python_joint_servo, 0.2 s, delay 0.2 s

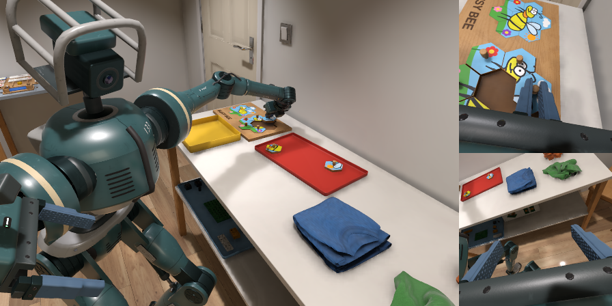R joints 7 75 49 127 -55 92 0, 302 -291 1080, 45 63 -63, 77 -63 -9, 110. L joints -42 94 16 49 -117 82 107, 171 846 809, -54 48 -69, 67 75 0, 11. Torso joints 254. Base. Camera 618 -479 1409, -39 77 -50, 90 44 -3
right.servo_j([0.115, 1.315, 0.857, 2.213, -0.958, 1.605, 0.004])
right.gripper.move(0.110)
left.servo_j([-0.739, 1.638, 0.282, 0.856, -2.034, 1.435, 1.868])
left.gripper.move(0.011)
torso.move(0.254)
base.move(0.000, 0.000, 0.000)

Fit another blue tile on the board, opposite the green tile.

left.servo_j([-0.745, 1.638, 0.280, 0.852, -2.028, 1.428, 1.866])
left.gripper.move(0.000)
